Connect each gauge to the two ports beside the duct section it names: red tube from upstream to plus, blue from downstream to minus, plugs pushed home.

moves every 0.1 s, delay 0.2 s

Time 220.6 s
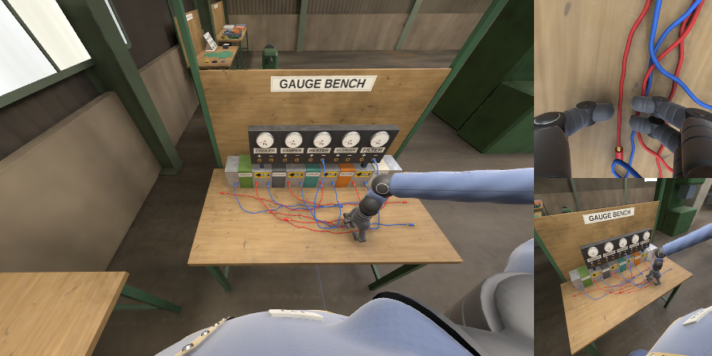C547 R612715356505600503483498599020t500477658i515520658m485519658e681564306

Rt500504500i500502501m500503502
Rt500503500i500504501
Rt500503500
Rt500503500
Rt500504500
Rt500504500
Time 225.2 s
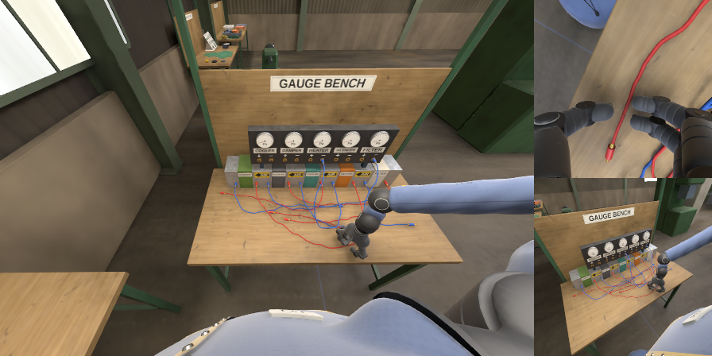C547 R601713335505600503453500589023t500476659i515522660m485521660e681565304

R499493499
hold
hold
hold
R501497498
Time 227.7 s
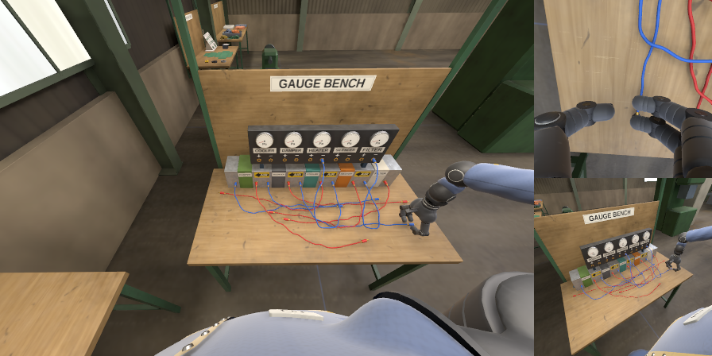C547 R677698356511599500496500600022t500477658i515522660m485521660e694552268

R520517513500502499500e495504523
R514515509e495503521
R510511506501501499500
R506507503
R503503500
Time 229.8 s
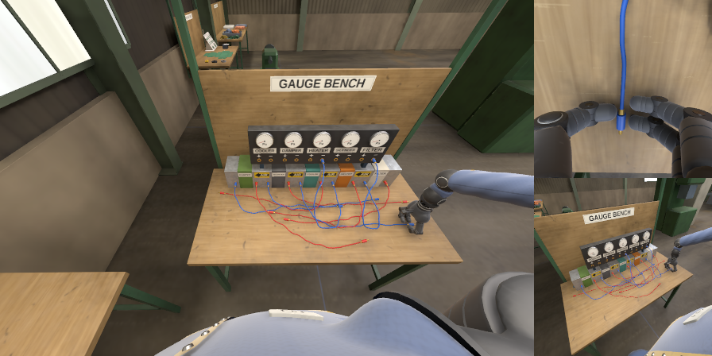C547 R689716366512599500501500600015t500480658i515518658m485518659e690558284

Rt500506498i500494499m500494498
Rt500506498i500495499m500494498
Rt500507497i500495499m500494498
R499495498t500505498i500497500m500496500
R499491498m500495500
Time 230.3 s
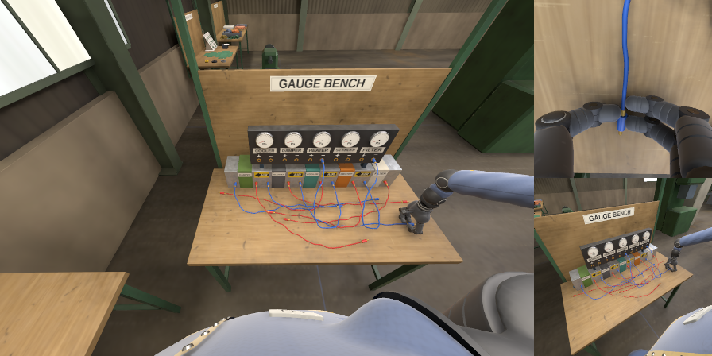C547 R689717366512599500501500600005t500486657i515512657m485514658e690558284

R499486499t500503499i500500501m500497500
R499484499i500499501m500496500
R500484498
R500486499t500504498m500496499
R499490500i500498499
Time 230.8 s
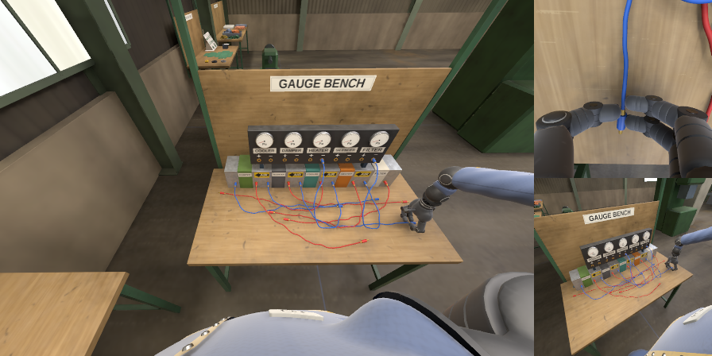C547 R689711365512599500501500600005t500485658i515512659m485513659e691557281

Rt500505498
hold
Ri500498499m500496499
Ri500497499
R499498498
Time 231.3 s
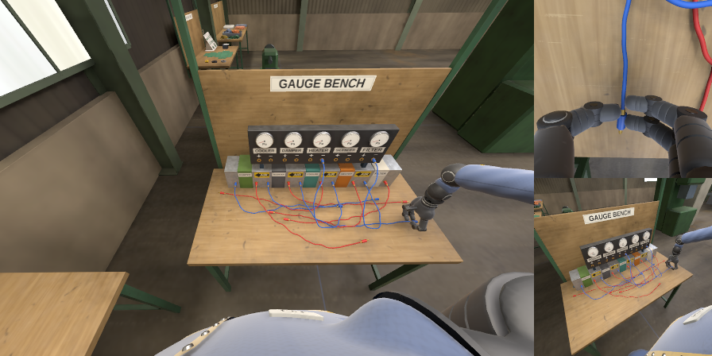C547 R689709365512599500501500600004t500486659i515512659m485513660e691556280

R499496497
R498493496
R497488492
R495482487500499500500
R491476482500498500500
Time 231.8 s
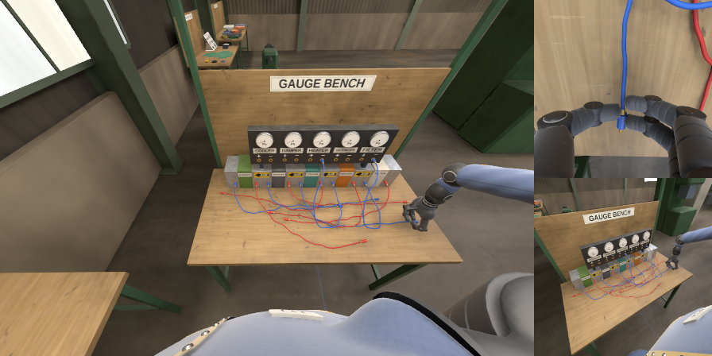C547 R688707364512599500501500600004t500486659i515511659m485513660e692555279

R486471478500497500500
R479470475499495500500t500506497m500494498
R471470474499493500500t500507496i500496498m500494497
R463473474500491500500t500508496i500495498m500493497e503498475
R456475474500490500500t500509495i500494497m500492496e502500479
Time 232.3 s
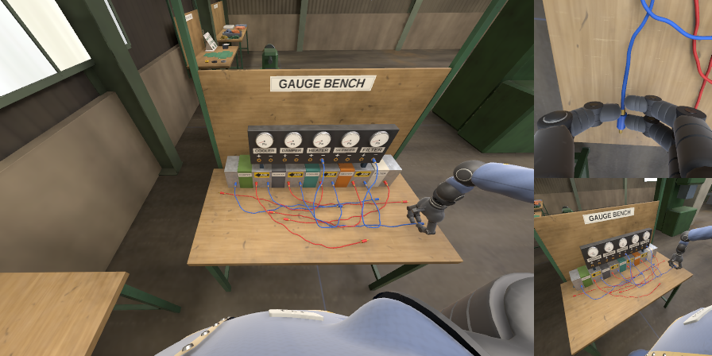C547 R681694354512599501495500600004t500486659i515511659m485513660e695552265

R450478475499490500500t500510494i500494497m500491496e500501486
R447480479499489500500t500511493i500493496m500490495
R445483484499488500500
R443486488499489500500
R441487493499489500500t500511493m500489495
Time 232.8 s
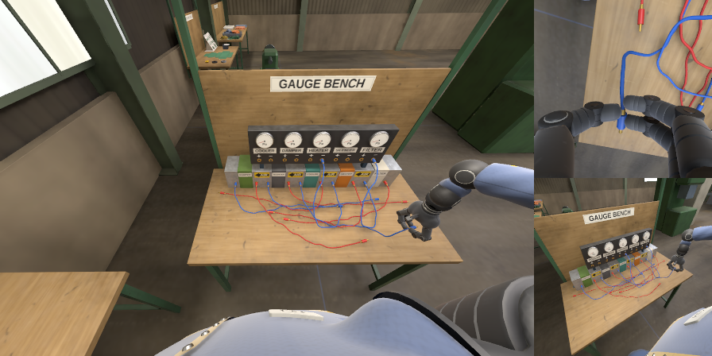C547 R656682342513599504475499597002t500486659i515509659m485513660e696551255

R440489495499489500500
R439490495500489500500
R439489495500488500500
R439489496499488500500t500510494i500495497m500490496
R439489497499489500500t500511493i500494496m500489495e485502554
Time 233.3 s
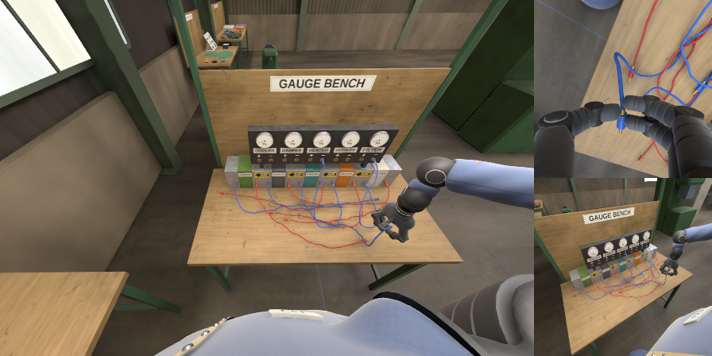C547 R625676338513599507455500590002t500486659i515509659m485513660e694552270

R440490499500489500500t500510494i500495497m500490496e479500558
R440490500500489500500t500509494m500491496e476501560
R441491501500489500500t500508495i500497498m500492497e471502561
R441491503500489500500t500507496m500493497
R442491504499489500500t500506497i500498499m500494498
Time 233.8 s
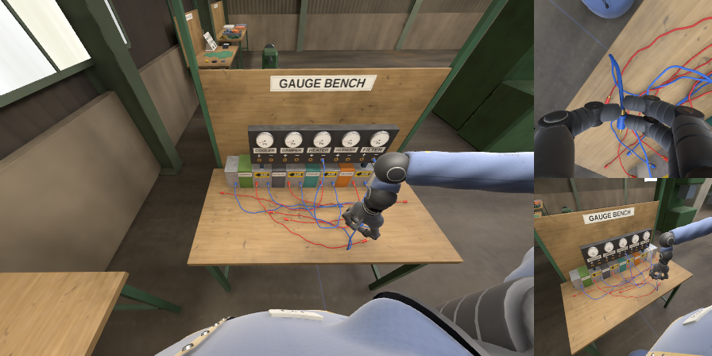C547 R590670338512599510436500577002t500486659i515509659m485513660e679553310

R442492505499489500500
R442492505500489501500e455499553
R443491505500489500500e450494553
R444491507500489500500e448488549
R446492510500489500500
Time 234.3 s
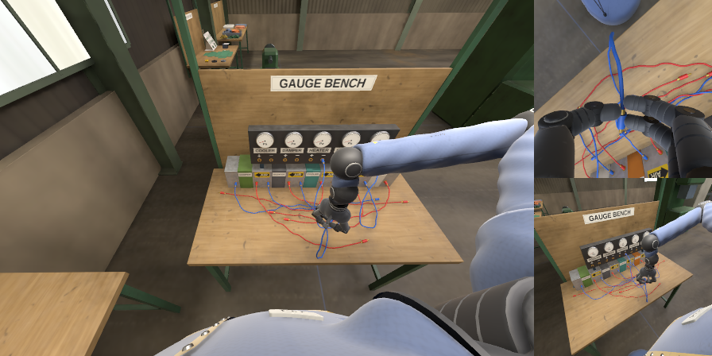C547 R563667340510599512422500563003t500486659i515510660m485513661e658554338

R451491518500489501500t500507496m500493497e452467534
R457491526500489501500t500506496m500494497e455449527
R462489536501489500500t500507496m500493497e467457518
R467490543500489500500i500496498e481478509
R472490548500489501500t500509494i500495497m500492496e489489504
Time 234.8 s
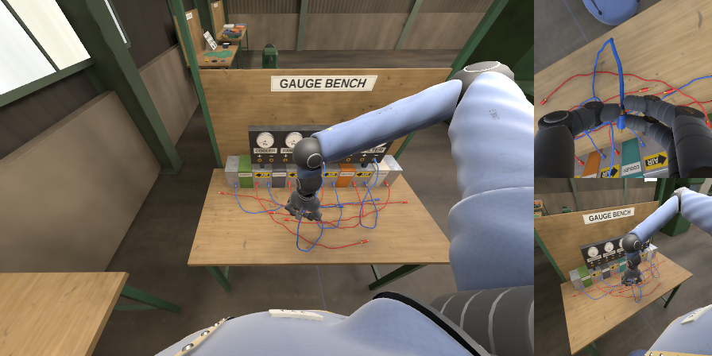C547 R535662353508599514410501544003t500486659i515510660m485513661e624535364

R474490551501489501500t500510494i500494497m500491496e493494503
R474490551501488501500t500511493i500494496m500490495e489497504
R473491550501488500500t500512493i500493496m500489495e486497506
R474492549501489500500e487497506
R476494545502490500500e487499506
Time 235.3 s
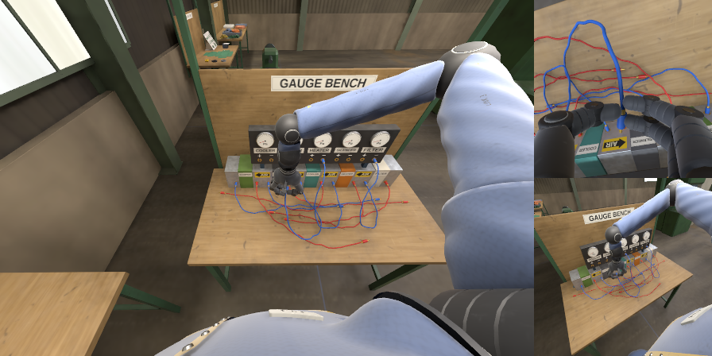C547 R522658378505599515403501526002t500486659i515509659m485513661e616531367

R480497541502491500500e487503506
R483500537501492501500e489505505
R486502533501492501500e492507504
R488503529502493500500e491505504
R490503524502494500500e491505504
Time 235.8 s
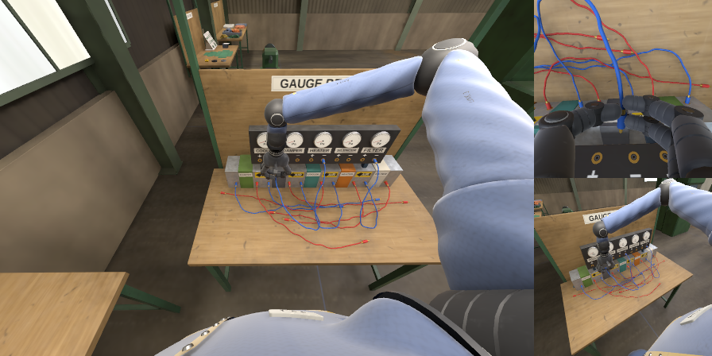C547 R511658401502599516400500508002t500487660i515509659m485513661e607530370

R491502518501495500500e494505503
R493501512t500511493i500495497m500490495e496503502
R496501506501498500500t500509494
R498499502t500506496i500498499m500493497
hold
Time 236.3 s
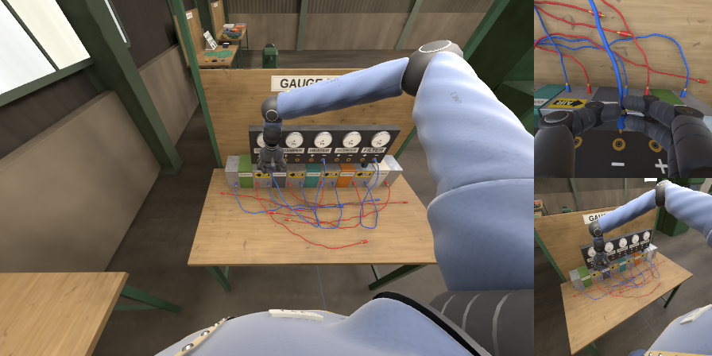C547 R506660412500599517400500499002t500487660i515509659m485513661e602531372

hold
hold
hold
R500498503
R501498507
R501497508500499501500
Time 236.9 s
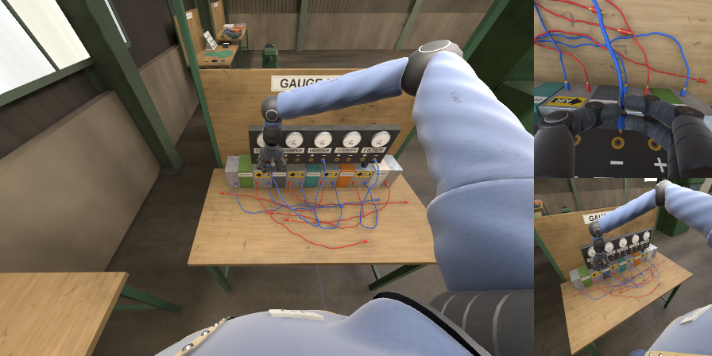C547 R506660413500598518400500498002t500486660i515509660m485513661e601531373

R501497508
R501498507
R499499505
R498498504
R499497504
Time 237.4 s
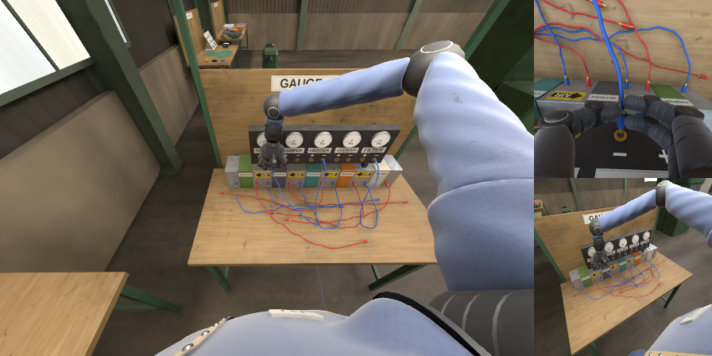C547 R507659418499598517400499497002t500486660i515509660m485513661e602531372

R499497503
R499498501
R499497502t500508496i500496498m500492497
Rt500509495i500495497m500491496
R499498502t500510494
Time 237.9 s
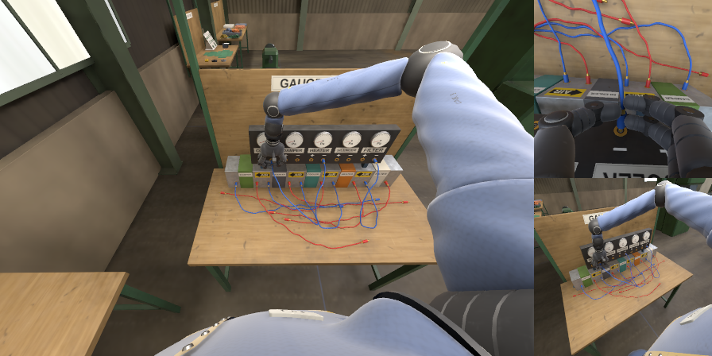C547 R507659420499598517400499497002t500486660i515509660m485513661e602532373

Rt500511493i500494497m500489495
Rt500512492i500493496m500489494
Rm500488494
hold
hold
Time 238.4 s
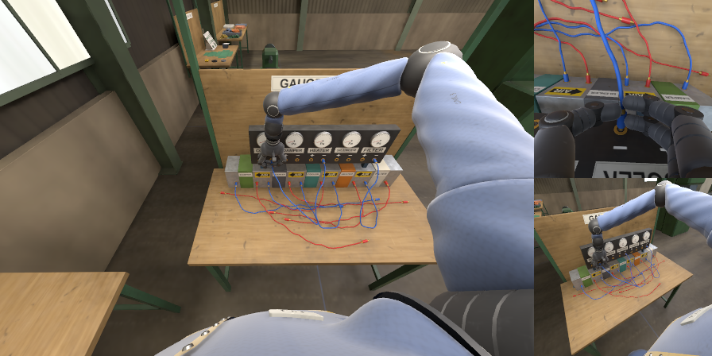C547 R507659421499598517400499497002t500486660i515508659m485513661e602532373

R499498502t500515490i500492495m500486493
R499498504t500521485i500487492m500481489
R499499506t500522484i500486491m500480488
R499499506i500486491
R500498506t500522484
R500499507
